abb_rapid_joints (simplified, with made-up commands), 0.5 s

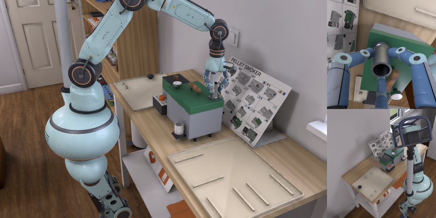R joints 29 27 87 1 63 166, 477 -260 236, 0 -1 -100, -96 26 0, 29, tips 0 -23 147, 19 12 147, -19 11 147. Torso joints 321. Base. Camera -185 -1200 786, 36 79 -50, 91 -41 -1
MoveAbsJ [28.6,27.1,86.7,1.4,62.5,166.2], v10, fine, tool0;
g_MoveTo 29.3;
Set_thumb [0.0,-22.9,146.7];
Set_index [19.5,11.6,147.1];
Set_middle [-19.5,10.9,146.7];
Set_torso [320.8];
Set_base [0.0,0.0,0.0];

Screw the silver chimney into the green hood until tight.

MoveAbsJ [28.6,27.1,86.8,1.4,62.5,165.9], v10, fine, tool0;
g_MoveTo 45.8;
Set_thumb [0.0,-30.6,146.7];
Set_index [26.9,15.9,147.0];
Set_middle [-27.5,15.9,146.7];
Set_base [0.1,-0.1,0.0];
